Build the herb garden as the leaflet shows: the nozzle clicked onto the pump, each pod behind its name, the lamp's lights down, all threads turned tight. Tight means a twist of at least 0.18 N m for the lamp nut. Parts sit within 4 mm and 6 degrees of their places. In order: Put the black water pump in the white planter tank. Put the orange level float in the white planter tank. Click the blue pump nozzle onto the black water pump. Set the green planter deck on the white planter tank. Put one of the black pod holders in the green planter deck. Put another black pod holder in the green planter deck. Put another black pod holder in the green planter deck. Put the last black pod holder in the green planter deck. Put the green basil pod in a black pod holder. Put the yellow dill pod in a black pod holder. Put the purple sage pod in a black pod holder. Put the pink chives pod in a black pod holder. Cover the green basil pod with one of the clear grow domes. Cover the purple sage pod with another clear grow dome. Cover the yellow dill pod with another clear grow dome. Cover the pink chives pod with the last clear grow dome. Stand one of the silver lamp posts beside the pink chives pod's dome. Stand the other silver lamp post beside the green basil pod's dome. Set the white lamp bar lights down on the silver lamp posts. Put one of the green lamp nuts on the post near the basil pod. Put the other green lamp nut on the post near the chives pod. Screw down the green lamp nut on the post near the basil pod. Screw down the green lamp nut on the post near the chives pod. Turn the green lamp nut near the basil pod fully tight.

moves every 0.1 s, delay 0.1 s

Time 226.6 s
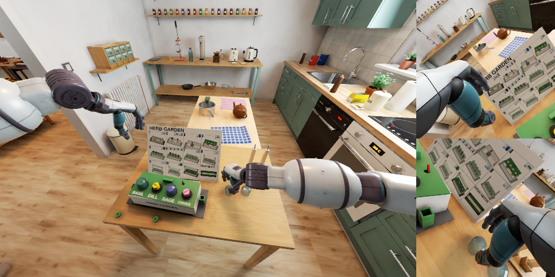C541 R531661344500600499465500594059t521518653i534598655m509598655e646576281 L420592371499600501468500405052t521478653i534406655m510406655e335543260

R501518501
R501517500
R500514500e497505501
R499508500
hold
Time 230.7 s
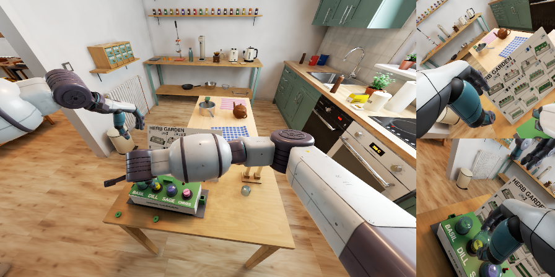C541 R441636336500600500465500594040t522527653i534588655m509587655e566579325 L420592371499600501468500405052t521478653i534406655m510406655e335543260

hold
hold
hold
hold
R500506501
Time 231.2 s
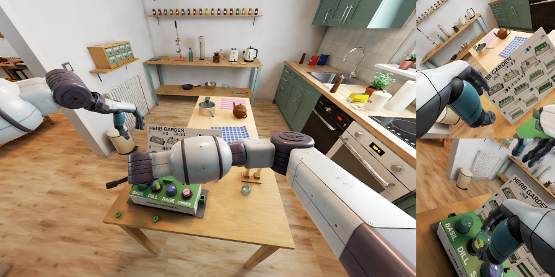C541 R441637336500600500465500594040t522527653i534588655m509587655e567579324 L420592371499600501468500405052t521478653i534406655m510406655e335543260

R501512501
R501516501
R500517500e500505498
R500516500
R500514500
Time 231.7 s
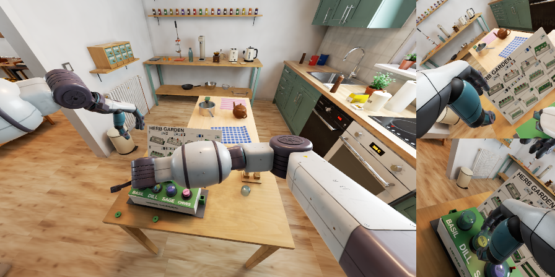C541 R441645336500600500465500594040t522527653i534588655m509587655e567583323 L420592371499600501468501405052t521478653i534406655m510406655e335543260

R500509500
R500503500
hold
hold
Rt500506499i500497499
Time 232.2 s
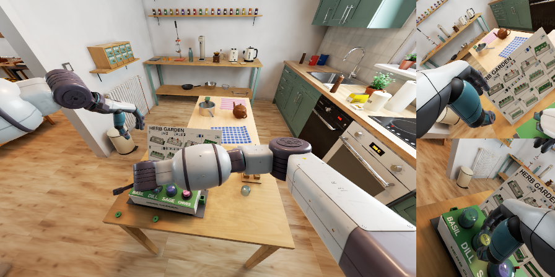C541 R441647336500600500465500594040t522527653i534588655m509587655e567584323 L420592371499600501468500405052t521478653i534406655m510406655e335543260

Rt500502500i500499500m500499500
Rt500499500i500501500m500501500
hold
Rt500499500i500501500m500501500
Rt500499500i500501500m500501500
Rt500497500i500503500m500503500
Rt500494500i500506500m500507500
Rt500496500
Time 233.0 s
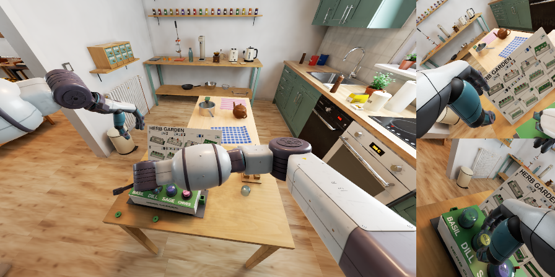C541 R441647336500600500465500594049t521522653i534593655m510592655e567584323 L420592371499600501468500405052t521478653i534406655m510406655e335543260

hold
hold
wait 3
R500498500
R500490500
R500480500
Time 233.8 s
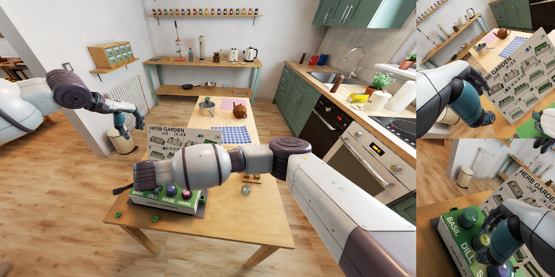C541 R441645336500600500465500594054t521520653i534595655m510595655e567584323 L420592371499600501468500405052t521478653i534406655m510406655e335543260

R502475500e501485505
R506475500
R519480501
R535488503e535491497
R548494504500499500500e549491493
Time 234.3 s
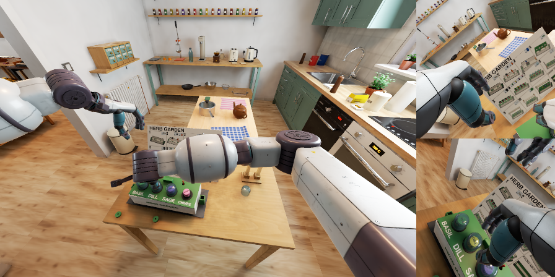C541 R450635337500600500465500594054t521520653i534595655m510595655e575577324 L420592371500600501468501405052t521478653i534406655m510406655e336543260

R555498504500498500500e557491488
R557503504499497500500e560493484
R557505504499496500500e561493480
R556507504499496499500e560494476
R556507504500496499500e558493472
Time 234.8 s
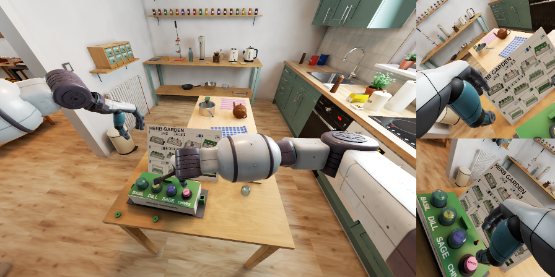C541 R476635339500600500460500592054t521520653i534595655m510595655e600574317 L420592371499600501468500405052t521478653i534406655m510406655e335543260

R556509504500495500500e556492469
R556512503499495500500e555492466
R556512504499495500500e551492464
R555512504499495500500e548490462
R555514504499495500500e544491460
